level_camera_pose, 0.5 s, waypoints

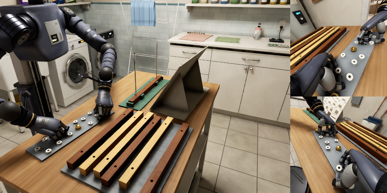R -385 545 712, -2 92 39, 100 0 6, 19, tips 17 23 107, 17 71 108, 6 43 75, -10 40 66, -21 39 59. L -243 545 840, -36 92 -16, -40 0 92, 18, tips 17 -24 107, 17 -71 108, 6 -43 75, -10 -40 66, -22 -39 60. Base. Camera 550, -1 46 89, 100 1 0
R404636428498592539600500506019t500500500i500500500m500500500r500500500l500500500 L439636460464592484460500592018t500500500i500500500m500500500r500500500l500500500 B500500500

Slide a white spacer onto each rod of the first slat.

R404637428498592539600500506009t500506500i501490500 L439636460464592484460500592009t500496500i501510500
